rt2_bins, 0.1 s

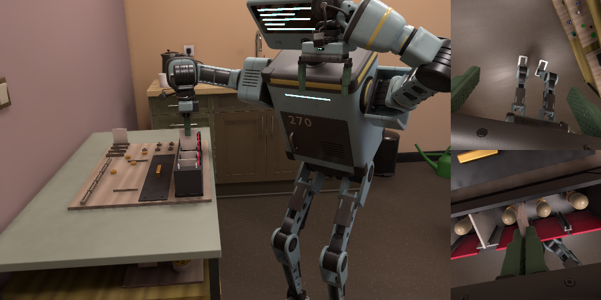R 418 -341 151, 0 0 -100, -73 -68 0, 3. L 401 161 353, 0 0 -100, 0 -100 0, 110. Base. Camera 1320 579 546, -72 -60 -34, -63 78 -3

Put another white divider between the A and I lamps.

0 128 128 120 128 128 128 255 128 128 128 128 128 128 0 128 128 128
